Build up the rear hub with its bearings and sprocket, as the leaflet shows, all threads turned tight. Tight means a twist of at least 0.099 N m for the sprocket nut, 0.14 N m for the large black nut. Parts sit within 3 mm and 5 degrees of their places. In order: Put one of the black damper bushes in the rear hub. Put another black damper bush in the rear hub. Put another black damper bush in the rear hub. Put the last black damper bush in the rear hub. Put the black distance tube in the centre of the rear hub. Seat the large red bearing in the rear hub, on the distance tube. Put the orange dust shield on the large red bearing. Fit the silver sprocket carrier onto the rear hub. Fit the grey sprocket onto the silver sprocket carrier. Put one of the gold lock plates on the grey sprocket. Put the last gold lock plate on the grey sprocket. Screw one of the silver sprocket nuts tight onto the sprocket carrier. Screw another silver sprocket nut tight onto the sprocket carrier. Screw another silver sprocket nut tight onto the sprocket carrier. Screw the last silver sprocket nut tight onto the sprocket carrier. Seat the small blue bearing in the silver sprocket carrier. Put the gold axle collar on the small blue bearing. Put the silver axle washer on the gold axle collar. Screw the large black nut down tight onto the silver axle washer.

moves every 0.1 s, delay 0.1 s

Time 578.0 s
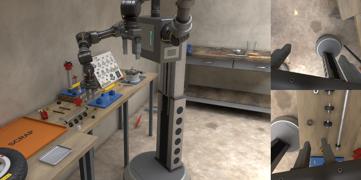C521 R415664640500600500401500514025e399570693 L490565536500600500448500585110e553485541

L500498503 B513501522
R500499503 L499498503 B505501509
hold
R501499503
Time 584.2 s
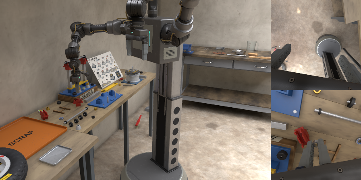C521 R385664678501600499510499401012e385556726 L495564531500600500442500581110e557485539

hold
hold
hold
hold
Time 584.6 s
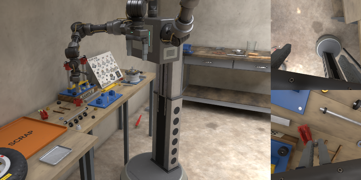C521 R385664679501600500516500401012e386556728 L495565530500600500442500581110e557485539

R500499500 B499500499
B495500493
B486500481
B475501466
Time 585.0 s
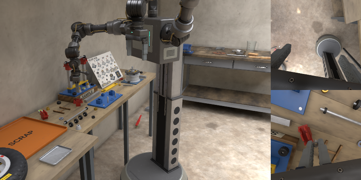C521 R385664680501600500515500401012e386556729 L494565531500600500442500582110e557485539

R502499504 L502498504 B465501453
R503499506499500501500 B457502443
L502497505 B451503435
R502499502 L501499502 B446503427
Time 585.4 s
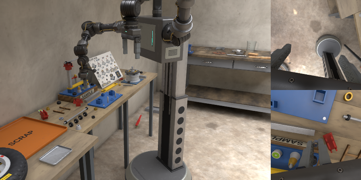C521 R398664706501600500503500400012e406556754 L488565544500600500453500588110e551485544

B444504424
B443504422
B445504424
B447504430
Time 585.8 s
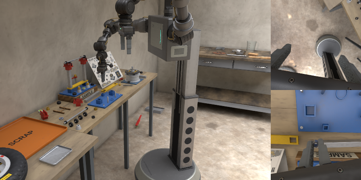C521 R430664746500600500480500402012e447556791 L481565568500600500473500596110e542485555

B453503437
B461502448
B470501461
L497502496 B479501472
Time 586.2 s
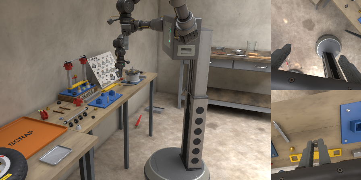C521 R463663774500600499462499407012e488556815 L481564590500600500492500600110e537485565

R496501497 L497502496 B489501485
R497501498500499499500
R497501498
hold
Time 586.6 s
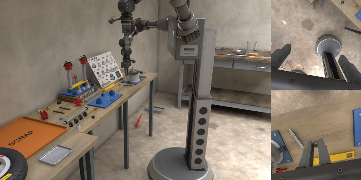C521 R473663780500600499458499409012e500556820 L482564595500600500497500600110e537485567

hold
hold
hold
L501500500
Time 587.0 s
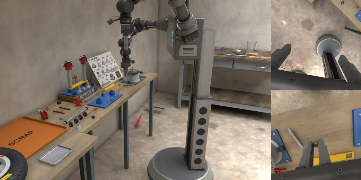C521 R472664780501600499459500409012e500556819 L480564595500600500497500600110e537485567

hold
hold
hold
R505498514500489500500 B500500500
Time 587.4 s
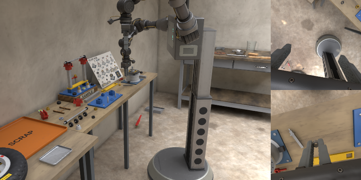C521 R472664780501600499459500409012e500556820 L480565595500600500497500600110e537485567

R510495529500477500500e521500522
R516493545500465500500
R519492554500457500500e541495537
R520491559500453501500e545494536
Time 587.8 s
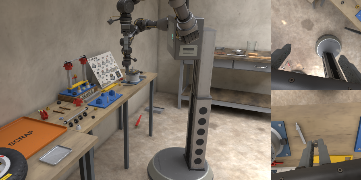C521 R476662789501600500483500401012e507556826 L480565595500600500497500600110e537485567

R521491559500452500500e548494534
R520490559500452500500e547497529
R520491558500452500500
R520490559500452500500
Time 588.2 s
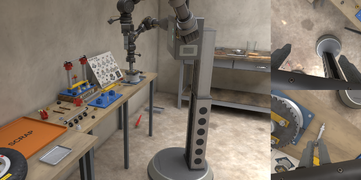C521 R484659812500600500545500411012e525554839 L481564595500600500497500600110e537485567

R520491559500451500500
R520493559500451500500
R519497556500454501500
R514508539500467501500
